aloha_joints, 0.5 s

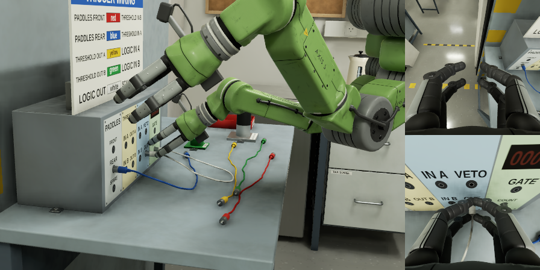R joints -24 -22 55 73 -4 -68 136, 614 -46 955, 80 0 -59, 1 -100 0, 0, tips 18 -2 145, 18 6 146, -18 8 146, -18 -10 146. L joints 52 -21 84 72 79 -118 97, 493 469 1164, 79 0 -62, 0 -100 0, 26, tips 18 21 147, 18 -21 146, -18 -21 146, -18 21 147. Torso joints 741. Base. Camera 238 1187 1300, 20 -95 -23, -98 -21 3
[0.904, -0.359, 1.468, 1.262, 1.373, -2.066, 1.687, 0.20, 0.018, 0.021, 0.147, 0.018, -0.021, 0.146, -0.018, -0.021, 0.146, -0.018, 0.021, 0.147, -0.425, -0.379, 0.964, 1.281, -0.071, -1.187, 2.370, 0.00, 0.018, -0.002, 0.145, 0.018, 0.006, 0.146, -0.018, 0.008, 0.146, -0.018, -0.010, 0.146, 0.741, 0.000, 0.000, 0.000]

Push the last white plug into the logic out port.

[0.905, -0.361, 1.469, 1.263, 1.374, -2.066, 1.687, 0.20, 0.018, 0.020, 0.147, 0.018, -0.020, 0.146, -0.018, -0.020, 0.146, -0.018, 0.021, 0.146, -0.427, -0.382, 0.961, 1.285, -0.079, -1.178, 2.373, 0.14, 0.018, -0.016, 0.146, 0.018, 0.017, 0.146, -0.018, 0.018, 0.146, -0.018, -0.018, 0.146, 0.741, 0.000, 0.000, 0.000]
